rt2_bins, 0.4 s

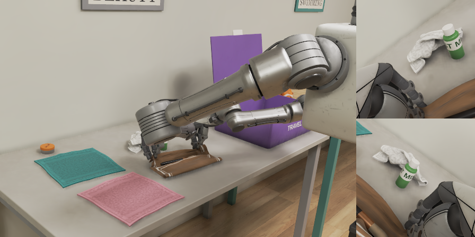R 657 -90 45, 5 5 -100, 100 0 5, 0, tips 19 52 132, 27 59 136, 6 57 135, -11 52 131. L 690 122 46, 0 -5 -100, -100 0 0, 0, tips 19 -49 132, 28 -59 135, 6 -58 134, -11 -54 131. Base. Camera -357 1099 667, 66 -69 -31, -71 -71 7

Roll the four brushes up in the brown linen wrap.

0 118 128 137 128 125 128 255 128 128 128 128 128 128 128 128 128 128 128 128 112 127 138 128 122 128 255 128 128 128 128 128 128 128 128 128 128 128 128 128 128 128
